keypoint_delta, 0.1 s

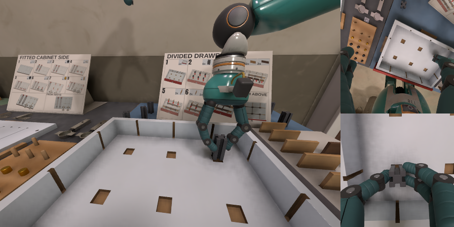R 111 162 208, -4 97 -26, -100 -2 8, 15, tips 0 -16 145, 12 16 147, -12 16 146. L -156 -124 276, 0 100 0, 96 0 26, 126, tips 0 75 145, 12 -74 147, -12 -74 147. Base. Head -15 23. Camera 199, 0 40 92, 100 0 0

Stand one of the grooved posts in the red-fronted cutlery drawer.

R500503500486500501516500499t500522489i500481492m500482492 L500500500 B500500500
